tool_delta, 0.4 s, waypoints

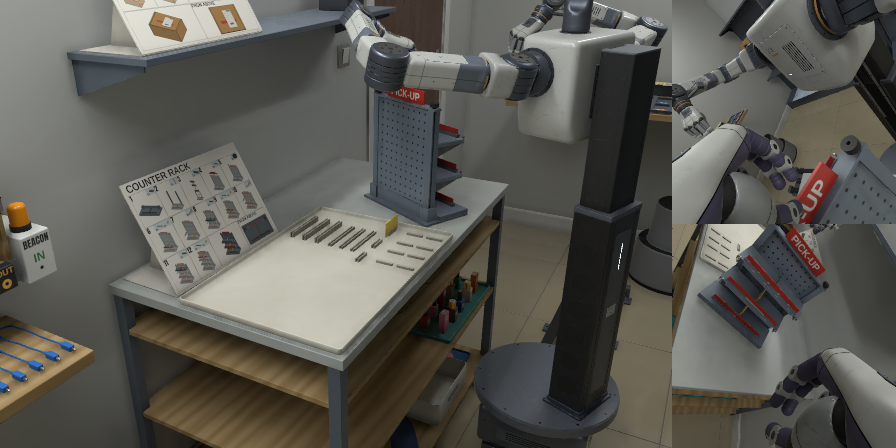R 625 381 2251, -11 98 17, -87 -1 -50, 13, tips 15 32 124, 23 61 125, 6 61 125, -10 40 66, -22 39 59. L 200 356 1880, 24 97 11, -96 25 -10, 16, tips 15 -31 124, 24 -63 126, 6 -63 125, -10 -40 66, -22 -39 60. Base. Camera 791, -1 40 92, 100 2 0

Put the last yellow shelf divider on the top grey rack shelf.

R501500499500500500501t500500500i500500500m500500500r500500499l500500500 L501500500500500500500t501501500i500500499m500500500r500500500l500500500 B457618440
